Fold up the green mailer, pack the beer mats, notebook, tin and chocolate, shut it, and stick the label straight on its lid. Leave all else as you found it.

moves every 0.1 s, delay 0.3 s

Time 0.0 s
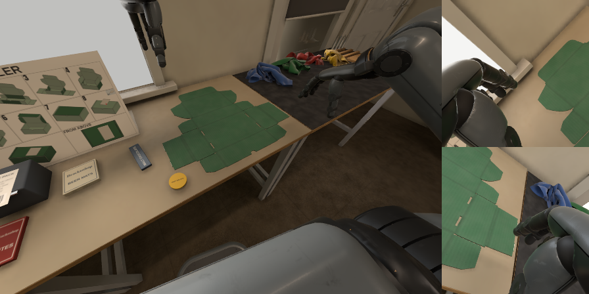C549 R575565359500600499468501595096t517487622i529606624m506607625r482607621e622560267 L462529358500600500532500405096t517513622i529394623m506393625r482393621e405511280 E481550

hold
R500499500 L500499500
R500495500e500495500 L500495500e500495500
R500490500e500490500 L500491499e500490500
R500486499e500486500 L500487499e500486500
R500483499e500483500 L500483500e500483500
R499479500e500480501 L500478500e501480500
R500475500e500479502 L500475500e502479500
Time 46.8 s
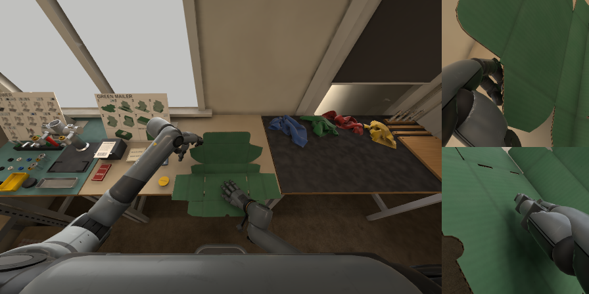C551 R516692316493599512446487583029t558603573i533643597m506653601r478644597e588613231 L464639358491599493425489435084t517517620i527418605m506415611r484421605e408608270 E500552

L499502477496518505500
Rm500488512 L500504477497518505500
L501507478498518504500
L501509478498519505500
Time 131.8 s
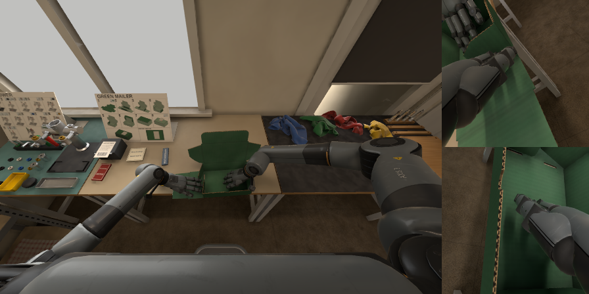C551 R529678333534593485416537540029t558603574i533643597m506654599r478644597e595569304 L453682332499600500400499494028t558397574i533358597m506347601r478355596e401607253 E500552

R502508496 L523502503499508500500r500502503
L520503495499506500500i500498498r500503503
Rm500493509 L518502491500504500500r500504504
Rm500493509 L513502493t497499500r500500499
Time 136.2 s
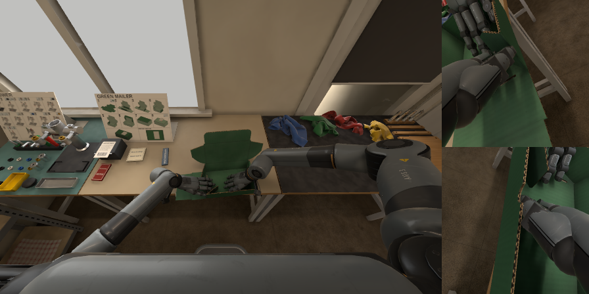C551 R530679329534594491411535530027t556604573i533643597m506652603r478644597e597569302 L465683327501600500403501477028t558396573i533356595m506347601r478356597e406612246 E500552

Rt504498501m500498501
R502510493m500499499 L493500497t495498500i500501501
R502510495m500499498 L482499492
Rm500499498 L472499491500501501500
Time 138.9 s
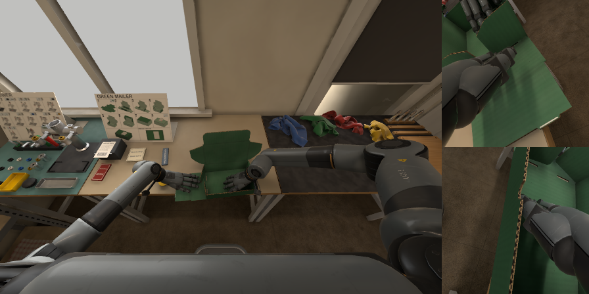C551 R530679329534593491411536527029t558603574i533643597m506654600r478644597e597569302 L445682332499600499401499485028t558397574i533357597m506347601r478356597e398606252 E500552

L527501508500501500500
Rm500491510 L531501506
L529501506500501499500
L524501506
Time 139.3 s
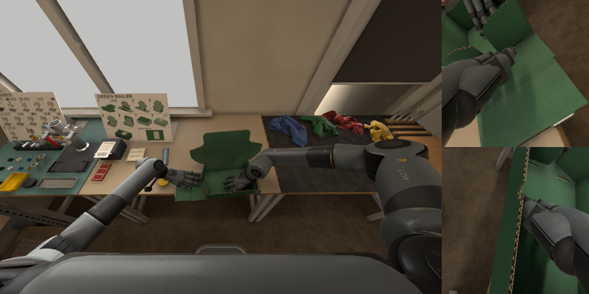C551 R530679328534593491411535527029t558603574i533643597m506654600r478644597e597569302 L449682337499600499401499487028t558397574i533357597m506347601r478356597e402608258 E500552

Rm500491509 L521502505
L520502505r500498498
Rm500491509 L517501504
Rm500489511 L509501503
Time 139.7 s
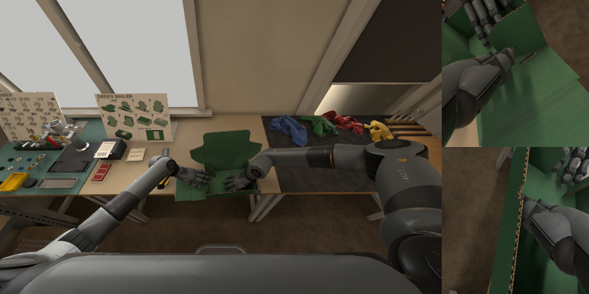C551 R530679329534593491411535528029t558603574i533643597m506654600r478644597e597569302 L461683339500600500401500488028t558397574i533357597m506347601r478357598e407610261 E500552

Lt499499500r500499499
Rt505497500m500488511
Rm500488511
Rm500488512 Lr500499499
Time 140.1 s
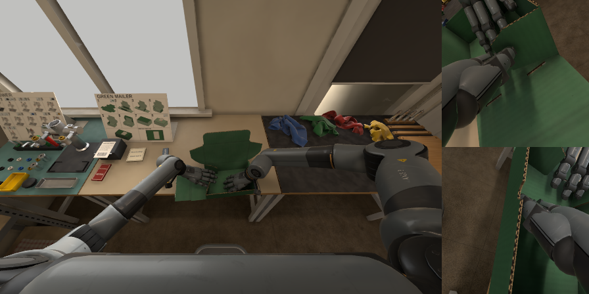C551 R530679329534593491411536527029t558603574i533643597m506654600r478644597e596569302 L467683340500600500401500488028t558397574i533357597m506347601r478355597e409611263 E500552

Rt504499500m500488512 L500500501r500499499
Rt506498500 Lr500499498
Rt504499500 Lt500501500r500500499
Rt504498500m500488512 Lt500501500r500499498
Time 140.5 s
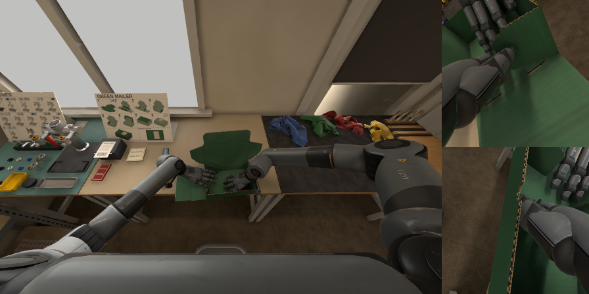C551 R530679329534593491411536527029t558603574i533643597m506653601r478644597e597569302 L467683340500600500401500488028t558397574i533357597m506347601r478355596e409611263 E500552

Rm500487513 Lt501500500r500501501
Lt501500500
Rm500488512 Lt502500500
Rt506498499 Lt499500500r500502502
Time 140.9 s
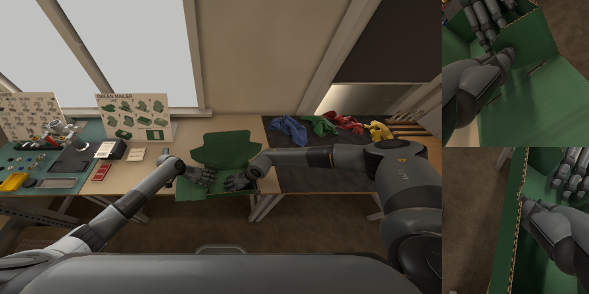C551 R530679329534593491411535527029t559603574i533643597m506653601r478644597e597569302 L467683340500600500401500488029t558397574i533357597m506347601r478354595e409611263 E500552

hold
Lt498499500
Lt499499500r500502502
L500497500t498499500
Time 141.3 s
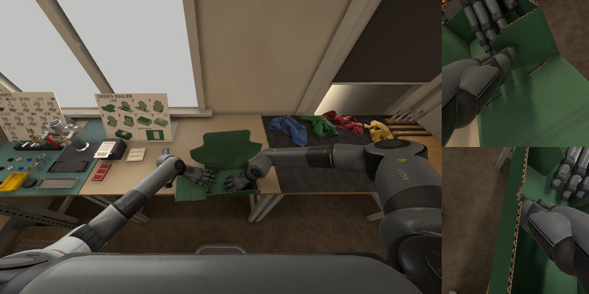C551 R530679329534594491411535527029t559603574i533643597m506653601r478644597e597569302 L467683340500600500401500488029t560398574i533357597m506347601r478356597e409611263 E500552

Rm500489512 L500484500
Rt505498500 L500471499t501500500r500501501
L498463497500500497500t499500500
Rt504498500m500490511 L493463492500499495500t499500500r500499500e486496484
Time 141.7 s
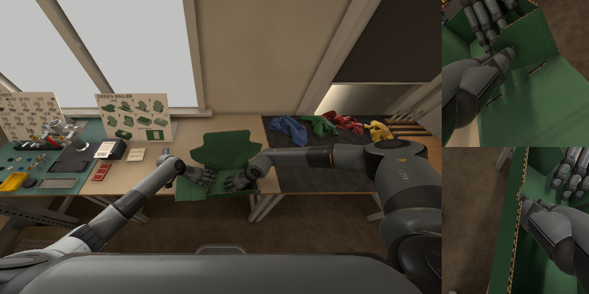C551 R530679329534594491411535527029t559603574i533643597m506653601r478644597e597569302 L467682340500600500401500488028t558397574i533357597m506347601r478358599e408610262 E500552

L480478479500497495500
L467493466500494496500t498499500r500497498
Rm500488511 L461499461500493496500t497499500
Rt506498500m500490510 L461499460500493496500t500499500
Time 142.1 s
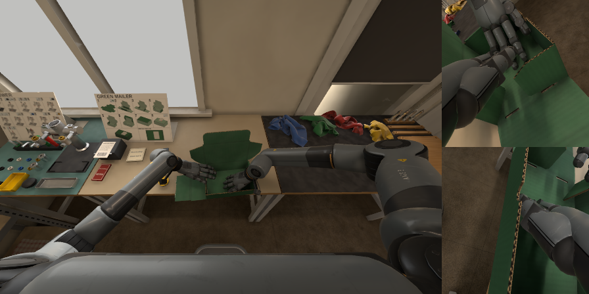C551 R529678329534594491411535528029t558603574i533643597m506653602r478644597e597569302 L465666337505600501401505487029t559397574i533357597m506347601r478358599e401608254 E500552

Rm500489510 L461499461500493496500
Rt505498499m500490509 L464502462500493497500
Rt502499499 L472510463500494497500t501500500
Rt501499500m500489510 L479518464501494497500e506489461
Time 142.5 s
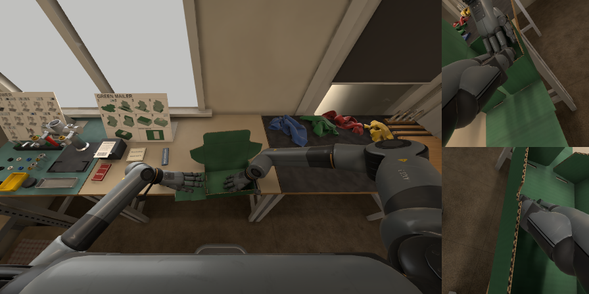C551 R530678329534594491411535527029t558603574i533643597m506653602r478644597e597569302 L449665320511599503403511477028t558396574i533357597m506347601r478355597e393600231 E500552

Rt503499500 L485523465501495497500
Rt497502500 L488526466500495497500t497499500
Rt502500500 L488526467500495497500
Rt499500500 L490523470501496498500
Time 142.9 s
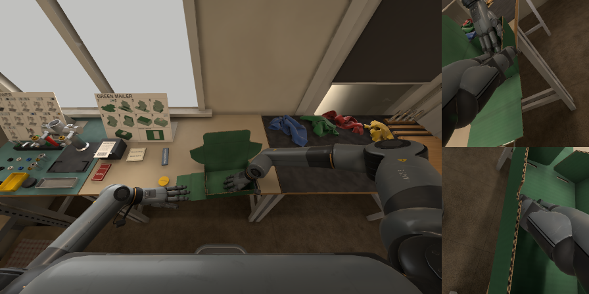C551 R530679329534593491411536527029t557603573i533643597m506653601r478644597e597569302 L438670304515599505407516468029t560397574i533357597m506347601r478355597e394595213 E500552

Rt500500501 L494514482t501500500
Rt502500501m500489512 L498505495500499500500t501501500
Rt501500500
Rm500487513 L500500501499500500500t501500500
